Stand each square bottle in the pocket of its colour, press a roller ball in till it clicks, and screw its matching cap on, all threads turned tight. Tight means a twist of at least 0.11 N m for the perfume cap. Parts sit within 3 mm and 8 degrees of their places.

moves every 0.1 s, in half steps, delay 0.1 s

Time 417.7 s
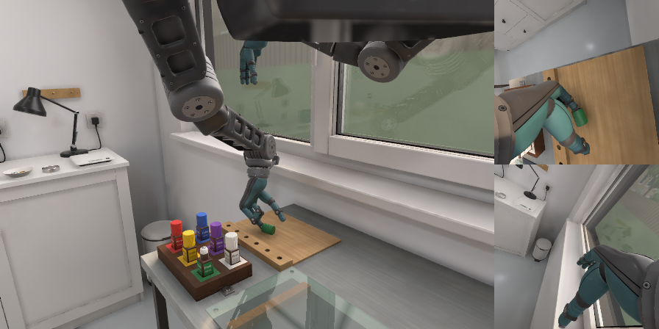C516 R501503509500600501472499596096t515488623i521606624m504606625r487607622e579491441 L512602453547574451578440483037t511501625i520442626m506455563r489457555e474505400

Li500503499
Li501503499
hold
Lt499501500i501501500
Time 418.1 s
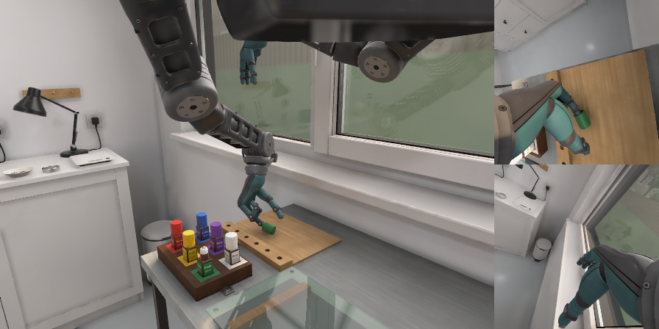C516 R501503509500600501472499596096t515488623i521606624m504606625r487607622e579491441 L511600453547574451578440483036t511501625i520445625m506455563r489457555e472505400

hold
hold
L500504500
L499508502
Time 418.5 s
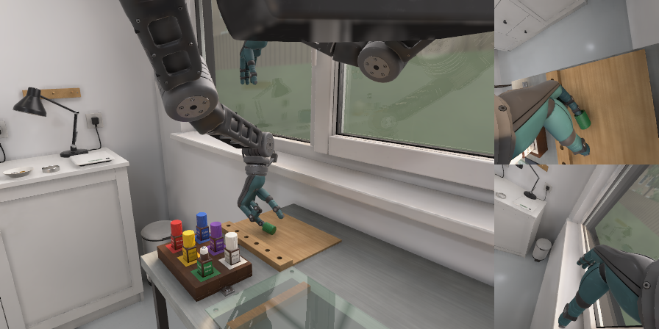C516 R501503509500600501472499596096t515488623i521606624m504606625r487607622e579491441 L511600453547574451578440483037t510502624i521445625m506455563r489457555e472505400

L501508503
L501506503
L498504504
L494502504
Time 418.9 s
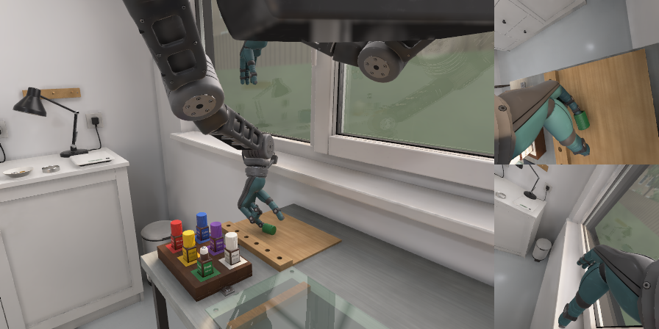C516 R501503509500600501472499596096t515488623i521606624m504606625r487607622e579491441 L511602454547574451578440483037t510502625i521446625m506455563r489457555e475504400

L492500508
L490500509
L489498510
L487498510
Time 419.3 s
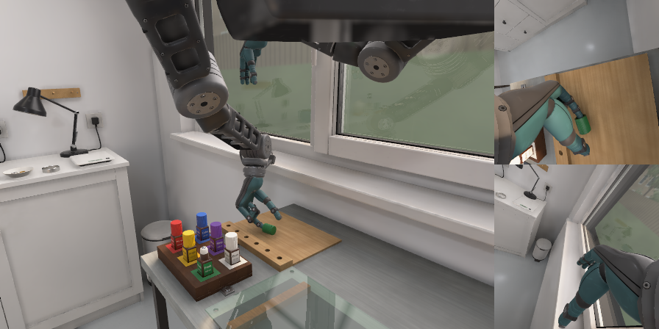C516 R501503509500600501472499596096t515488623i521606624m504606625r487607622e579491441 L509602455547574451578440483037t510502625i521446625m506455563r489457555e477503401

L485496509
L488494508
L493494506
hold
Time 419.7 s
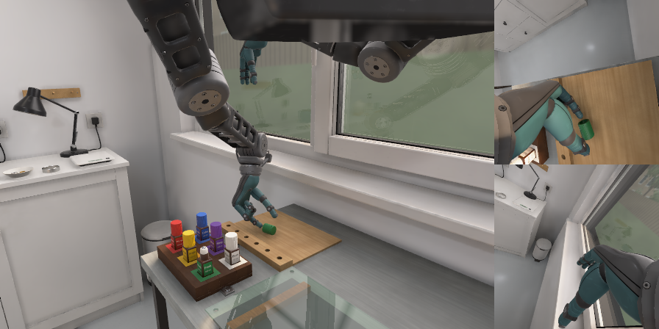C516 R500503509500600501472499596096t515488623i521606624m504606625r487607622e579491441 L506601457547574451578440483037t510502625i521446625m506455563r489457555e477502402

L500500500
hold
hold
L500488500t505491500i494480500m500501512r501503511
L500474500499502502500
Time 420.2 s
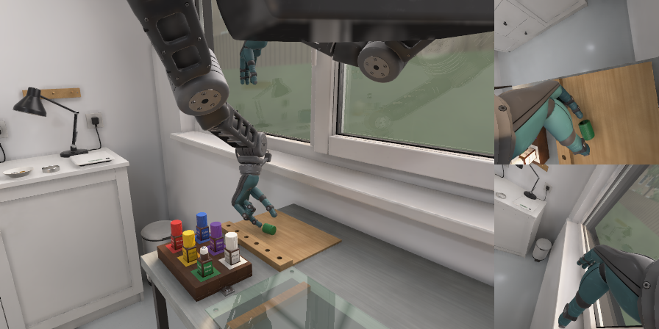C516 R501503509500600501472499596096t515488623i521606624m504606625r487607622e579491441 L507600457547574451578440483036t511500625i520442626m506456565r490458557e475503402

L499464502500514504500t504491500
L505464502499530508500t501490500
L514474502497554516500t501488500
L520484500498572523500t501494499i501506499
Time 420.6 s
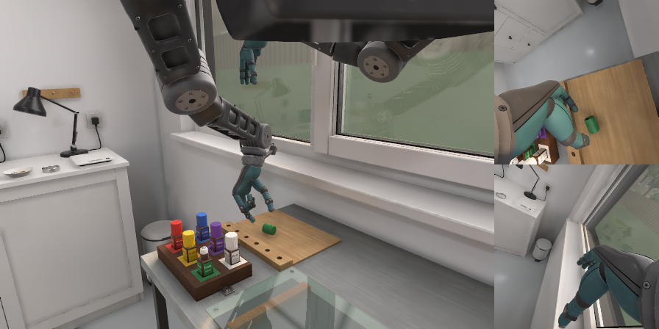C516 R500503509500600501472499596096t515488623i521606624m504606625r487607622e579491441 L506594457536576445578443473033t515489625i515426625m506456574r490460566e471502402

L523488497501584527500t502479496i503523494m500500497r500499498
L521492492505588528500t500492499i501507499m500500499r500500499
L523494486509588528500t499500501i499492502m500500501r500500501e494516489
L524494484512588527500m500500502r500500501e476532476
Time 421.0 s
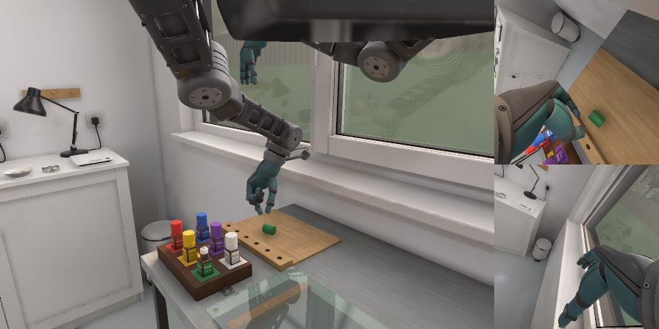C516 R501503509500600501472499596096t515488623i521606624m504606625r487607622e579491441 L509592456485579441557458429011t516474623i517439623m507456573r490460565e479500403

L523496482516588524500i499491501e461546465
L521496481521586522500t500502500e449552456
L518496479524586519500e439552449
L515498480526586516500e427534457
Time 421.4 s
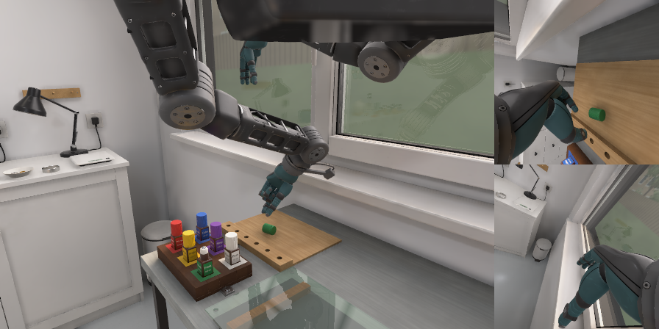C516 R501503509500600501472499596096t515488623i521606624m504606625r487607622e579491441 L512590453441578481502478402024t515480624i515426625m507456575r490460566e469511394

L511500481527584512500e419510475
L505502483527580508500e416492487
L503504484524568504500e426486494
L501506487520554500500e441484494
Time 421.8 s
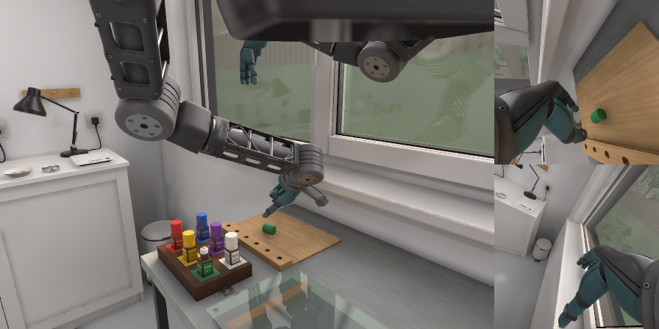C516 R501503509500600501472499596096t515488623i521606624m504606625r487607622e580491441 L514590452438574526454493411025t515481624i515426625m507456575r490460566e457512391

L501508492512536499500
L502508496507520499500
L503506499503508499500
hold
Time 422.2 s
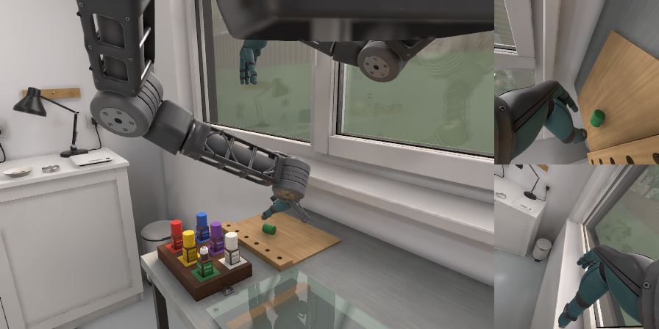C516 R501503509500600501472499596096t515488623i521606624m504606625r487607622e580491441 L515592450447571546435500424025t515481624i515426625m507456575r490460566e448510390

L498500499500500500500
hold
hold
hold
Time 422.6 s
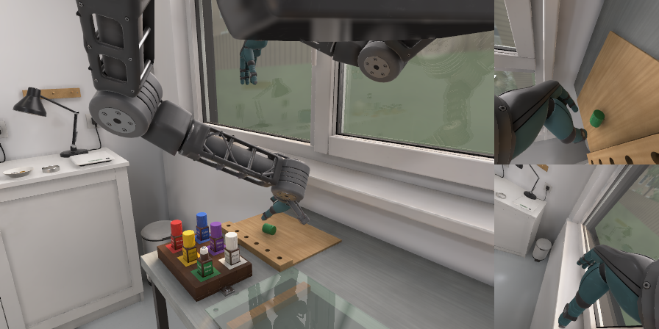C516 R501503509500600501472499596096t515488623i521606624m504606625r487607622e580491441 L515592450447571546435500424025t515481624i515426625m507456575r490460566e448510390

L499512502
L497524501500502500500
L498540499
L498548499
L500542500
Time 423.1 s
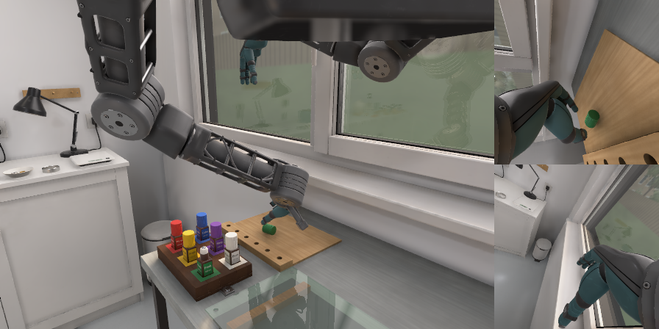C516 R501503509500600501472499596096t515488623i521606624m504606625r487607622e580491441 L514596450447571547434500425025t515481624i515426625m507456575r490460566e449511389

L500528500
L500514500
hold
hold
